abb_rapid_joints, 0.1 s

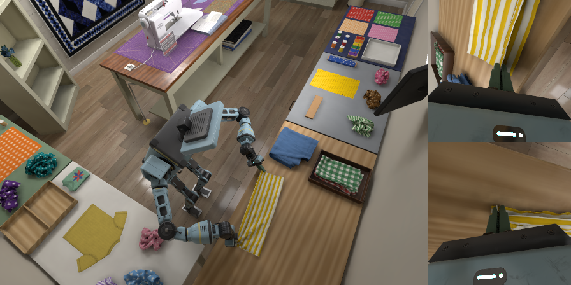R joints 107 52 -85 88 -103 73 -167, 607 -327 21, 23 5 -97, -40 92 -5, 3. L joints 85 49 -73 117 25 -65 -13, 578 195 22, 72 -13 -68, -70 -13 -71, 2. Torso joints 372. Base. Camera 767 -618 1576, -33 46 -82, 87 48 -8
T_ROB_R: MoveAbsJ [106.8,51.6,-84.6,88.0,-103.5,72.6,-166.6], vmax, fine, tool0;
T_ROB_R: g_MoveTo 2.6;
T_ROB_L: MoveAbsJ [84.7,49.4,-73.2,117.1,25.1,-65.1,-12.6], vmax, fine, tool0;
T_ROB_L: g_MoveTo 1.9;
Set_torso [372.0];
Set_base [0.0,0.0,0.0];

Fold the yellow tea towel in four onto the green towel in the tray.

T_ROB_R: MoveAbsJ [106.7,52.0,-84.7,88.4,-103.6,72.8,-166.4], vmax, fine, tool0;
T_ROB_R: g_MoveTo 0.0;
T_ROB_L: MoveAbsJ [84.8,49.5,-73.2,117.1,25.2,-65.2,-12.6], vmax, fine, tool0;
T_ROB_L: g_MoveTo 0.0;
Set_base [0.1,0.0,0.0];
